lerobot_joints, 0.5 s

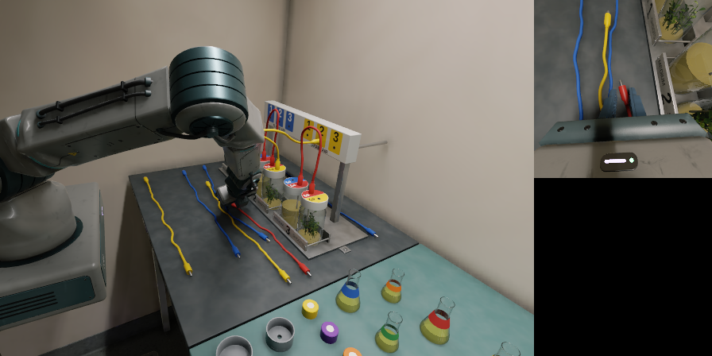R joints 41 66 53 116 -30 14 102, 526 148 19, 12 63 -77, 98 4 18, 21. Torso joints 596. Base. Camera 231 -598 495, 44 79 -43, 89 -46 6
{"j1.pos": 40.9, "j2.pos": 65.8, "j3.pos": 52.8, "j4.pos": 116.2, "j5.pos": -30.0, "j6.pos": 13.6, "j7.pos": 101.6, "grip.pos": 19, "t1.pos": 596.4, "forward.pos": 0.0, "left.pos": 0.0, "turn_left.pos": 0.0}

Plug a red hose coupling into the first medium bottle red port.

{"j1.pos": 46.6, "j2.pos": 72.9, "j3.pos": 57.5, "j4.pos": 115.0, "j5.pos": -29.3, "j6.pos": 18.8, "j7.pos": 97.0, "grip.pos": 19, "t1.pos": 596.4, "forward.pos": 0.2, "left.pos": 0.0, "turn_left.pos": 0.0}
